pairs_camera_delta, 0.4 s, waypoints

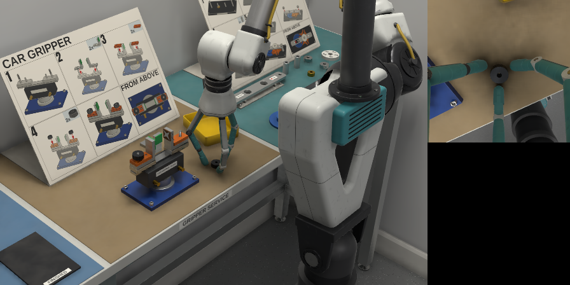R 6 47 1680, -2 84 55, 98 14 -17, 36, tips 0 -24 200, 21 12 199, -21 12 200. Camera 976, 2 -84 -55

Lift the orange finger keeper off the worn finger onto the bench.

position x=-7 y=-106 z=-75 rotation rx=+0.0 ry=-0.1 rz=+0.3 grip=-1 thumb thumb_x=+0 thumb_y=+0 thumb_z=+0 index index_x=+0 index_y=+0 index_z=+0 middle middle_x=+0 middle_y=+0 middle_z=+0
